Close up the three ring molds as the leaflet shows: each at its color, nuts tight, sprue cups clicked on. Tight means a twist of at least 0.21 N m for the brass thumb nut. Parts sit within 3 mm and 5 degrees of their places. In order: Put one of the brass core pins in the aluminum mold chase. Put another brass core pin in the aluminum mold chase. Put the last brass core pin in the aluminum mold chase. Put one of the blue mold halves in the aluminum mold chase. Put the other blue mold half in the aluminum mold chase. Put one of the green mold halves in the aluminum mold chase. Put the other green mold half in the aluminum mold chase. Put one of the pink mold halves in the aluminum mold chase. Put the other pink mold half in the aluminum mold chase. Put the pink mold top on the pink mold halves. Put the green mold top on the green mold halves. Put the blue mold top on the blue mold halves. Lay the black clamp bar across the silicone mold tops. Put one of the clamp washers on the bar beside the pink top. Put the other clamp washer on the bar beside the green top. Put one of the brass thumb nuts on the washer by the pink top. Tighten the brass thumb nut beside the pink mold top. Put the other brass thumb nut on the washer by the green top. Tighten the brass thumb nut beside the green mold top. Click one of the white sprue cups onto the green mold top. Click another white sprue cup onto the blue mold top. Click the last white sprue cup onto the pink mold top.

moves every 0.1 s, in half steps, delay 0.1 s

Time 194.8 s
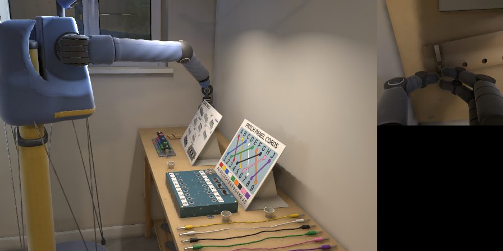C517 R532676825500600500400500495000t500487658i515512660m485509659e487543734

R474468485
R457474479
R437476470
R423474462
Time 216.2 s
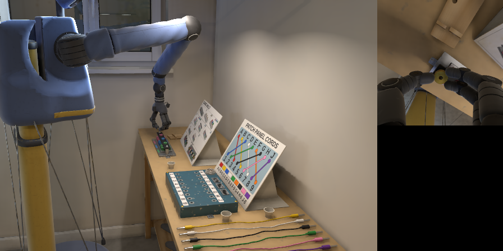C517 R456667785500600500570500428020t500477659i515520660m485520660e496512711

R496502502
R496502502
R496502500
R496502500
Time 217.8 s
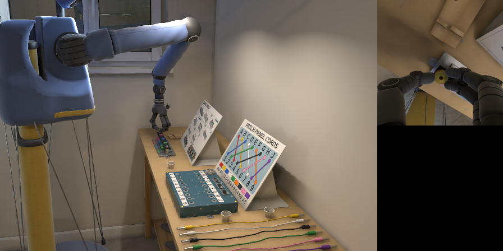C517 R456669785500600500570500428020t500478659i515520660m485520660e496514711

R498498500500574500500i500496498
R498498500500590498500t500503498m500497499e512534484
R496498500500598498500
R496498502500600500500
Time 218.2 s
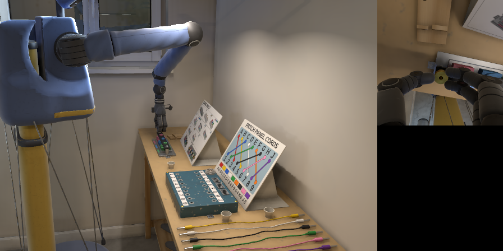C517 R456669785500600500526500403020t500478658i515520659m485520660e498520708

R496498502500600500500e511538482
R496498500500600500500
R496498500500598498500
R496498500500598498500e506534488
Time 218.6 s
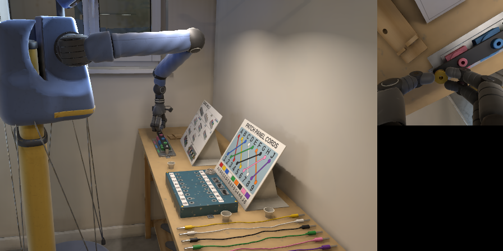C517 R456669785500600500453500412020t500477658i515520659m485520661e501528704

R494498502500600500500
R494498502500600500500
R496498500500600500500
R494498500500598498500e506528490
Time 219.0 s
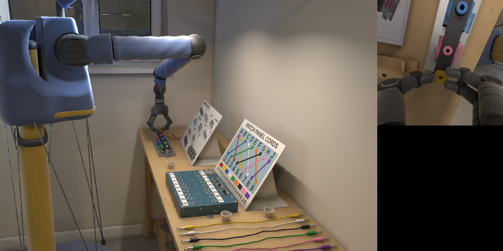C517 R456669785500600500409500459020t500477658i515519659m485519660e502535700

R494498500500598498500
R494498502500598498500
R494498502500598500500i500498500m500499500e504532486
R494498502500598500500t500504499
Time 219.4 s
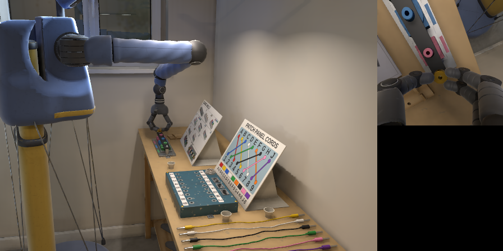C517 R456669785500600500408500540020t500477658i515519659m485518660e503542698

R494498502500596498500i500499500
R494498502500596498500t500503499m500500499e500528494
R494498502500596500500
R494498504500596500500t500502499i500501500m500501500
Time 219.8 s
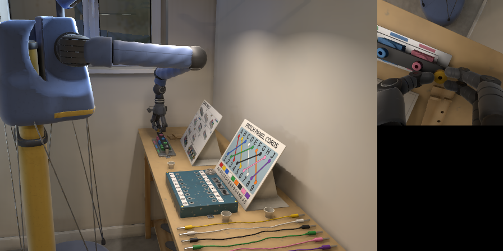C517 R456669784500600500458500591020t500477659i515518659m485519660e503548696

R494500502500594498500e500530492
R494500502500596498500
R494498504500584498500t500503499e500496502
R496500504500566498500i500499500m500499500e500458514
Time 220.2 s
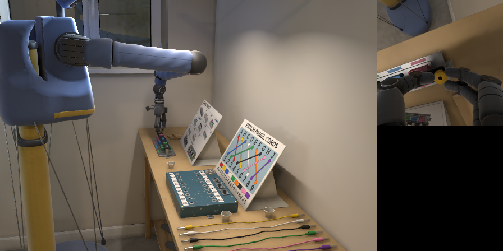C517 R456669784500600500519500598020t500477659i515519659m485519660e503554694

R496498504500542500500t500501500m500499500e500450514
Rt500499500i500501500m500500499e500462508
R498498502500486500500t500498500i500502500m500502500e498456512
R498498502500460500500t500497500i500504500m500503500
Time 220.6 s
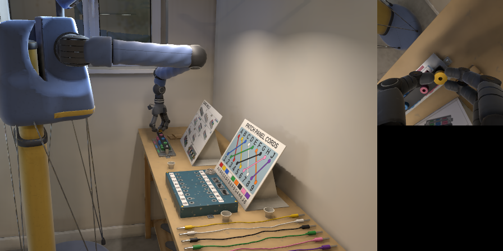C517 R456669785500600500558500581021t500476659i515519659m485520660e503545697

R498496500500436500500t500497500i500504500m500504500e498468508
R498498500500414500500
R498496500500408500500i500502500
R498498500500410500500m500501500e500490500
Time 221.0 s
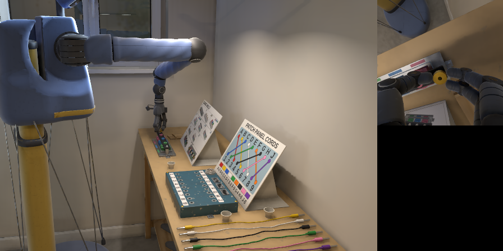C517 R456669785500600500516500599028t500473659i515523659m485523660e502537700

R498498500500412500500m500501500
R498498500498410500500t500501500i500501500
R498498502498406500500
R498498502498404502500i500501501e494472512
